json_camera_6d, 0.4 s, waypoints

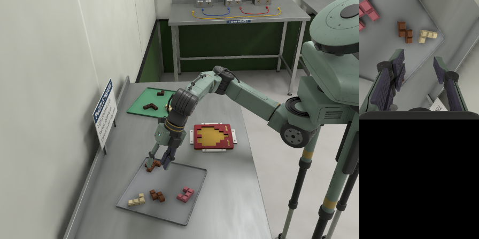R -75 148 1024, -37 82 44, -82 -7 -56, 49. Base. Camera 1712, -5 -81 -58
{"arm": {"position": [-0.075, 0.148, 1.024], "rotation": [0.429, 0.568, -0.702, -0.825, -0.071, -0.561], "gripper": 0.049}, "base": [0.000, 0.000, 0.000]}

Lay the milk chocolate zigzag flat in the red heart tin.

{"arm": {"position": [-0.097, 0.168, 1.008], "rotation": [0.377, 0.550, -0.745, -0.850, -0.113, -0.514], "gripper": 0.049}, "base": [0.000, 0.000, 0.000]}
